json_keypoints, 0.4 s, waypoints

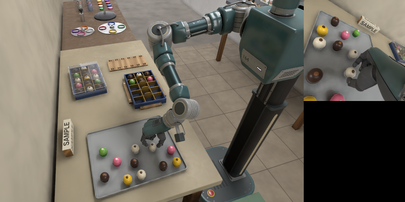R 511 75 888, 3 0 -100, 93 -38 3, 19, tips 15 23 124, 15 70 126, 7 43 75, -10 40 66, -21 39 60. Base. Camera 653 523 1559, -22 -70 -68, -96 29 0
{"arm": {"points": [507.8, 75.7, 1008.2, 493.4, 82.8, 887.7, 529.5, 68.0, 888.8], "thumb": [15.2, 22.9, 124.2], "index": [15.3, 70.5, 125.5], "middle": [6.6, 43.3, 74.7], "ring": [-10.3, 40.0, 66.4], "little": [-21.4, 38.8, 59.6]}, "base": [0.0, 0.0, 0.000]}

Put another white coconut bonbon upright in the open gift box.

{"arm": {"points": [507.5, 75.9, 1003.3, 501.9, 79.4, 883.1, 520.4, 71.9, 883.6], "thumb": [15.2, 30.7, 123.4], "index": [16.1, 60.7, 123.9], "middle": [6.6, 43.3, 72.2], "ring": [-10.3, 40.0, 63.9], "little": [-20.9, 38.8, 57.6]}, "base": [0.0, -0.1, 0.000]}
